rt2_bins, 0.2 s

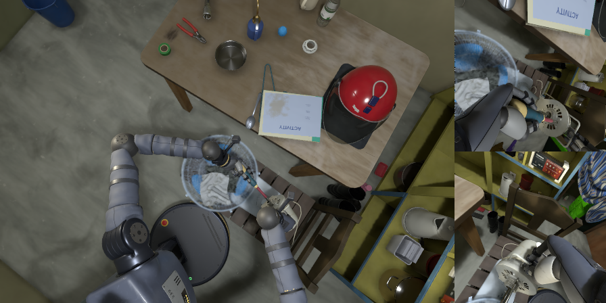R 550 35 888, 10 23 -97, 40 -90 -17, 0, tips 16 43 123, 21 52 126, 4 48 122, -12 45 120, -28 48 109. L 498 215 872, 22 -96 -18, -34 -25 91, 16, tips 14 -28 123, 24 -58 124, 7 -59 123, -11 -44 56, -22 -41 51. Camera 413 237 1897, 5 12 -99, 89 -45 -1

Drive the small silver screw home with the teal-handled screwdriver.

0 128 128 128 128 128 128 255 128 128 128 128 128 128 128 128 128 128 128 128 128 128 128 129 128 128 150 57 110 254 128 128 128 128 128 128 128 128 128 128 128 128 128 128 128
